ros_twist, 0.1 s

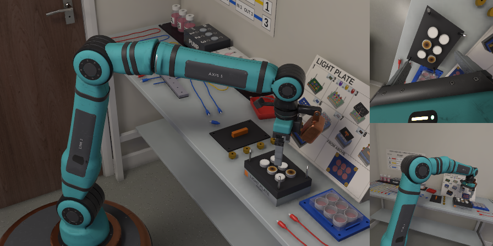R 611 -402 139, 0 -1 -100, 67 75 -1, 110. Base. Camera -117 -1504 1110, 30 77 -56, 93 -37 -2

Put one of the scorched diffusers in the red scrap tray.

twist: {linear: {x: -0.001, y: 0.009, z: -0.006}, angular: {x: -0.02, y: -0.02, z: 0.02}}
gripper: {position: 0.110}
cmd_vel: {linear: {x: 0.000, y: 0.000}, angular: {z: 0.00}}
